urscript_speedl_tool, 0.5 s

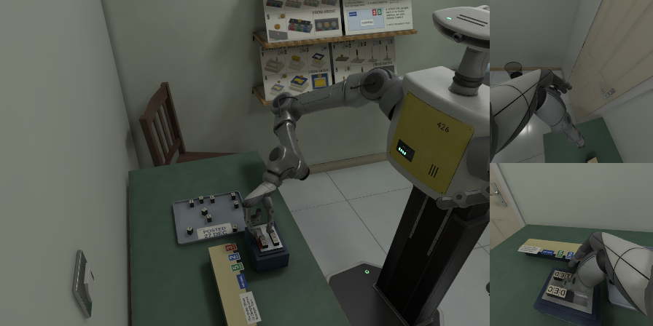R 48 821 736, 15 79 -60, -97 0 -24, 17, tips 14 26 135, 16 70 135, 7 47 80, -11 43 71. L 292 356 302, -75 66 3, -20 -27 94, 104, tips 9 10 133, 25 -112 135, 6 -113 135, -11 -113 131. Base. Camera 939, 0 61 80, 100 0 0

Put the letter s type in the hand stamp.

speedl(in_tool([-0.122, 0.067, -0.136, -0.52, 0.07, 0.65]), a=5) # right
rq_move(224) # right
set_thumb([0.002, 0.011, -0.001]) # right
set_index([0.000, 0.000, 0.000]) # right
set_middle([0.000, 0.000, 0.000]) # right
set_ring([0.000, 0.000, 0.000]) # right
speedl(in_tool([0.000, 0.001, -0.001, 0.00, 0.00, 0.00]), a=5) # left
rq_move(0) # left
set_thumb([0.000, 0.000, 0.000]) # left
set_index([0.000, 0.000, 0.000]) # left
set_middle([0.000, 0.000, 0.000]) # left
set_ring([0.000, 0.000, 0.000]) # left
set_base([0.000, 0.000, 0.000])
